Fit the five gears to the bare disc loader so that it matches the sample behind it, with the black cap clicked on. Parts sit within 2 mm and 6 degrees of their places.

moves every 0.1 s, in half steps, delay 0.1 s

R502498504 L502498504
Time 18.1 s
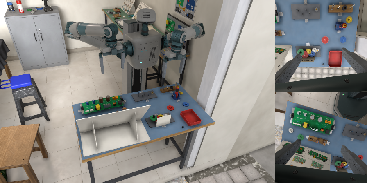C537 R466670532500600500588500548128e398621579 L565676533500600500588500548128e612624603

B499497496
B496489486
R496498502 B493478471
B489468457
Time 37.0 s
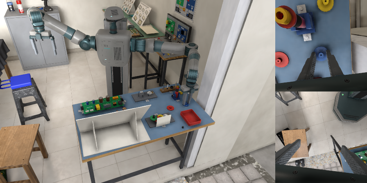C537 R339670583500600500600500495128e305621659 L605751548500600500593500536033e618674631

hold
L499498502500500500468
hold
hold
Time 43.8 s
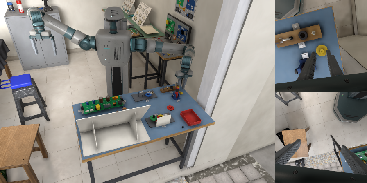C537 R339670583500600500600500495128e305621659 L599744584499600500596501527033e621691665

hold
hold
L501512503
L500526504
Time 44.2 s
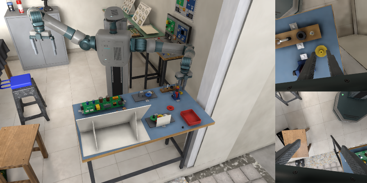C537 R339670583500600500600500495128e305621659 L600746584500600500596500527033e621691666

L500532504e498508504
L499528502e498508499
L499518502
hold
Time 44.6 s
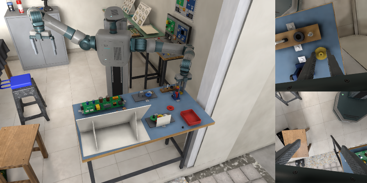C537 R339670583500600500600500495128e305621659 L600751584500600500596500527033e621692666

hold
hold
L499498502500500500468
hold
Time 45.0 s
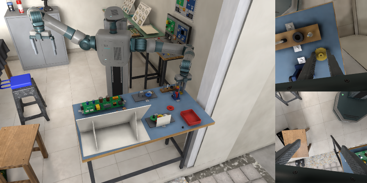C537 R339670583500600500600500495128e305621659 L600751584500600500596500527014e621692667

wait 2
L500492500
L497468501
L494440499
L475412497500498500500
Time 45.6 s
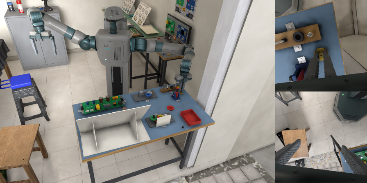C537 R339670583500600500600500495128e305621659 L600749584500600500596500527013e621691666

L452398493500496500500
L423408491
L400428487503496499500
L382454483502496501500
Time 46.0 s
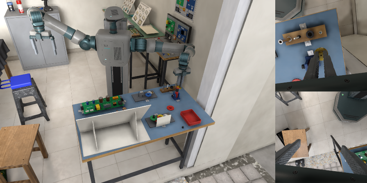C537 R339670583500600500600500495128e305621659 L591733583500600499596500529013e621685658

L374472481502496501500
L369488483501496503500
L367494482
L367498482499496502500e477432397
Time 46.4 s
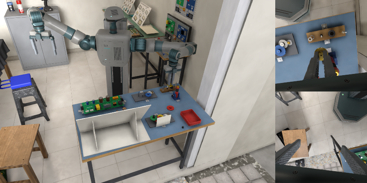C537 R339670583500600500600500495128e305621659 L569728579501600500595499531013e620675642

L368500481499496502500
L368502481499496502500
L368508481500496504500
L370520481500496504500e438442377
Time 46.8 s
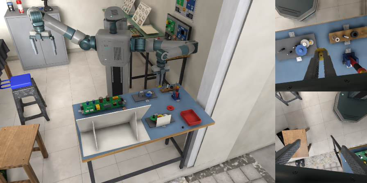C537 R339670583500600500600500495128e305621659 L546728576502600500594498533013e613663621

L380534484e435452384
L407550488499496502500
L440560492
L470554497
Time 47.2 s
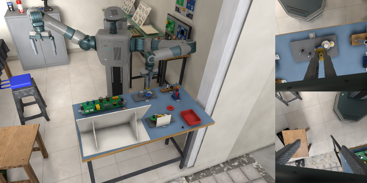C537 R339670583500600500600500495128e305621659 L527734573502600500593498535013e603657603

L489538499
hold
L499506502499500502500
hold
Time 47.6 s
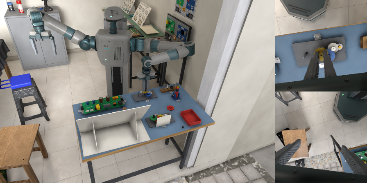C537 R339670583500600500600500495128e305621659 L524741572501600500593499536013e602659601

hold
L502498501
hold
L502500501
L501504503
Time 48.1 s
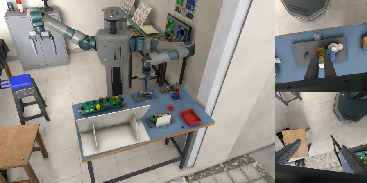C537 R339670583500600500600500495128e305621659 L524741572500600500593500536013e603659601

L501508503
L501512503
L501512503
L501512503
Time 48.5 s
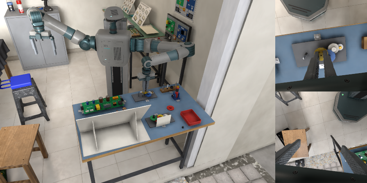C537 R339670583500600500600500495128e305621659 L524742572500600500593500536013e603660601

L500512500
L500514500
L502512501
L502508501
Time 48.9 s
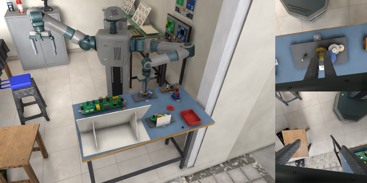C537 R339670583500600500600500495128e305621659 L524745572500600500593500536013e603661601

hold
hold
hold
L500500500500500500519
hold
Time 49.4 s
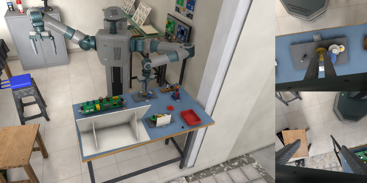C537 R339670583500600500600500495128e305621659 L524746572500600500593500536013e603662601

hold
L501500503
L501488503
L504462502
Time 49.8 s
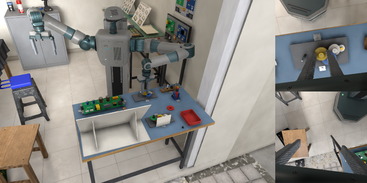C537 R339670583500600500600500495128e305621659 L524746572500600500593500536032e603662600

L515438492e508472521
L540428470
L567438452
L587456437
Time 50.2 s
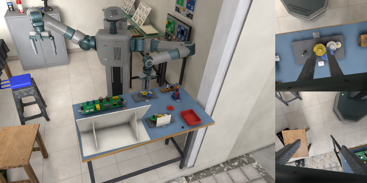C537 R339670583500600500600500495128e305621659 L528736569500600500593500536032e605658606

L596474430
L600486427e519512531
L601494425e512510521
L603500426e508508515
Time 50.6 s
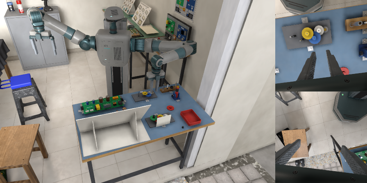C537 R339670583500600500600500495128e305621659 L545731557499600501593501536032e609661613

L601506425
L601514425
L594528431
L583546439
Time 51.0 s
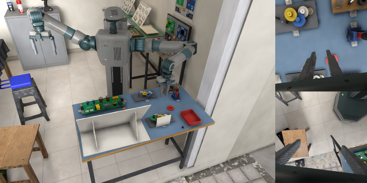C537 R339670583500600500600500495128e305621659 L562733543499600501593501536032e610663613

L563558454
L539560472
L519550487
hold
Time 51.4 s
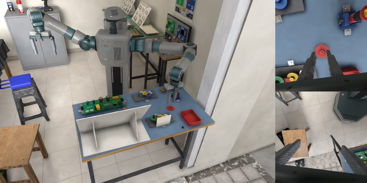C537 R339670583500600500600500495128e305621659 L573742536499600501593500536032e610667612

hold
L499500502
hold
hold
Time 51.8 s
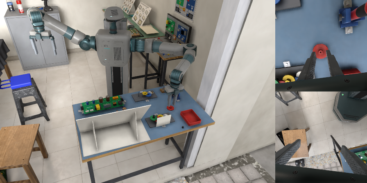C537 R339670583500600500600500495128e305621659 L573745536500600500593500536032e610667612

L497512501
L497526501
L497532501e494502489
L499530502
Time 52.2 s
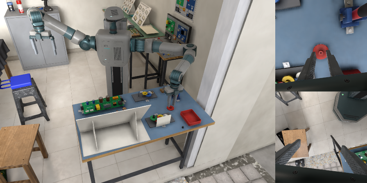C537 R339670583500600500600500495128e305621659 L573748536500600500593500536032e610668611

L499518502
L499508502
hold
hold
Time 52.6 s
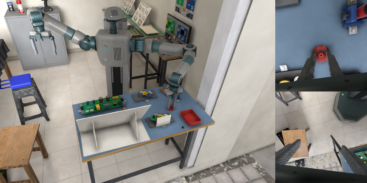C537 R339670583500600500600500495128e305621659 L573751535500600500593500536032e610668611

L499498502500502500468
hold
hold
hold
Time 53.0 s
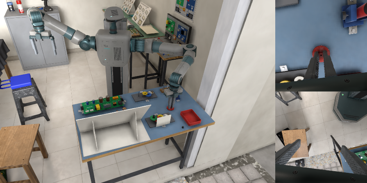C537 R339670583500600500600500495128e305621659 L573751535500600500594500535014e610668611

L499492502
L498468504
L493438506
L470414517
L443406533
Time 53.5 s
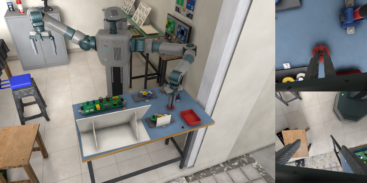C537 R339670583500600500600500495128e305621659 L571743536500600500594500535014e610666612

L416422549
L398444558e490470489
L386470564e485472480
L383486567e479472470
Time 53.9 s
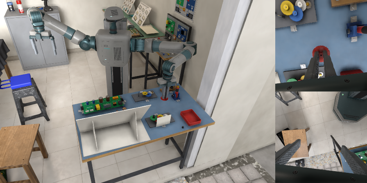C537 R339670583500600500600500495128e305621659 L555732545501600499594500535014e609661611

L380496568
L380500568501498503500
L380506568
L384514565e455478440
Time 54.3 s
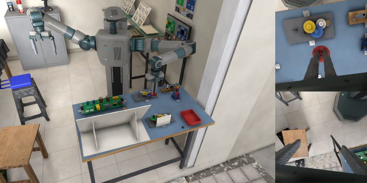C537 R339670583500600500600500495128e305621659 L534732557501600499593500536014e604657604

L404528555e456484442
L429538540e463492452
L460538525e476508467
L483530514e490508484
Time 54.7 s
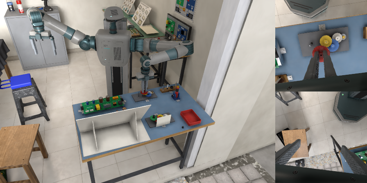C537 R339670583500600500600500495128e305621659 L520737564501600500593499536014e598655596

L496516505e496506494
Le499504497
hold
hold
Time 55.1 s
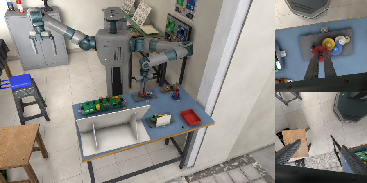C537 R339670583500600500600500495128e305621659 L520740565500600500593500536014e597656595

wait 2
L501502503
L501504503
L501508503
L500510500
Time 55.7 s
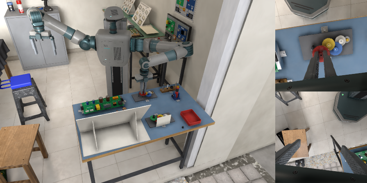C537 R339670583500600500600500495128e305621659 L520740565500600500593500536014e598657595

L499512502
L499512502
L501512503
L502512501
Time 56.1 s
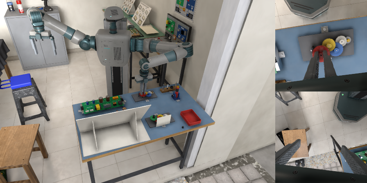C537 R339670583500600500600500495128e305621659 L520742565500600500593500536014e597658594

L502512501
hold
L499504502
hold
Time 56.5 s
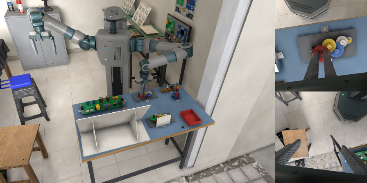C537 R339670583500600500600500495128e305621659 L520744564500600500593500536014e597659594

hold
L501500503500500500519
hold
hold
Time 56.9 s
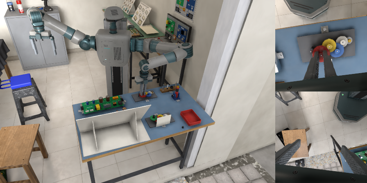C537 R339670583500600500600500495128e305621659 L520744565500600500593500536031e597659594

hold
L500496500
L498472499
L492444494
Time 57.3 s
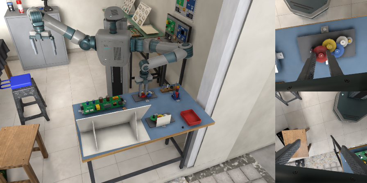C537 R339670583500600500600500495128e305621659 L519744564500600500593500536033e597658594

L467430471
L438436447e437450446
L415454427
L402472417
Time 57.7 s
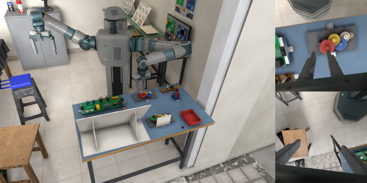C537 R339670583500600500600500495128e305621659 L511733557500600500593500536033e589651587

L399486414
L397494413
L397496413e390494425
L397498413e388496433
